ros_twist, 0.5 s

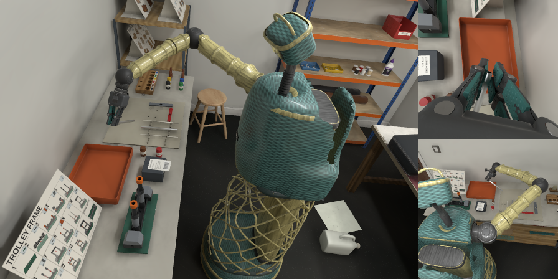R 812 -106 291, 22 46 -86, 94 -34 5, 13. Base. Camera 399 1040 1223, -5 -75 -65, -99 -2 10

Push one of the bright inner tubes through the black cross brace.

twist: {linear: {x: -0.086, y: 0.186, z: 0.129}, angular: {x: 0.43, y: -0.13, z: -0.28}}
gripper: {position: 0.006}
cmd_vel: {linear: {x: 0.000, y: 0.000}, angular: {z: 0.000}}
